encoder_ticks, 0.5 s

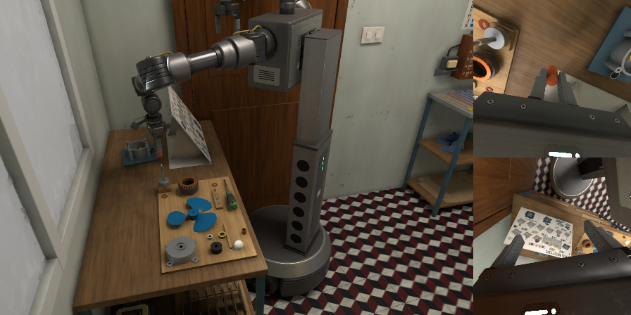R joints 145 -2 -92 109 -61 50 137, 311 45 534, -1 0 -100, -97 24 1, 110. L joints 86 71 -111 109 -67 -9 4, 392 483 130, -1 0 -100, 84 -54 -1, 20. Torso joints 850. Base. Camera -556 1379 842, 45 -73 -52, -85 -52 -2
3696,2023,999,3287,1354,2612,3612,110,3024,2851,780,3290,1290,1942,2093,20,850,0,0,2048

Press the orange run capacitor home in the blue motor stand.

3696,2024,999,3288,1354,2613,3611,110,3028,2642,801,3115,1280,2005,2104,12,850,0,0,2048
